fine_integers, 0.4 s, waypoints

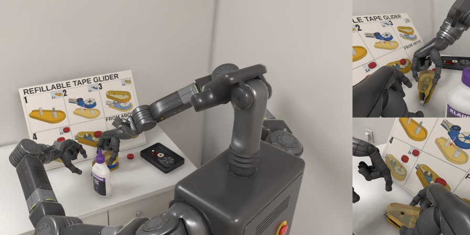R 589 -68 47, -2 42 -91, 100 1 -1, 27, tips 15 17 124, 15 73 125, 6 45 63, -10 43 56, -22 42 51. L 593 26 73, -28 -50 -82, -59 76 -26, 36, tips 15 -12 124, 15 -81 125, 7 -44 74, -10 -40 66, -21 -39 60. Camera -331 612 894, 56 -65 -51, -73 -68 5
58895,-6781,4664,-19629,-19838,-4248,2692,1536,1679,12417,1497,7267,12503,640,4474,6317,-996,4257,5559,-2177,4164,5057,59323,2601,7321,7629,-25360,5748,3554,1520,-1195,12403,1453,-8106,12545,660,-4392,7391,-969,-4013,6596,-2131,-3908,5987

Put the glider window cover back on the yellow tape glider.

58903,-6908,3517,-19647,-19827,-4253,1175,1640,3480,12106,1705,5535,12111,641,4482,6319,-1050,4214,5575,-2136,4164,5049,59317,2599,7327,7628,-25360,5747,3586,1488,-1157,12406,1455,-8125,12546,661,-4393,7402,-975,-4027,6532,-2111,-3906,5993
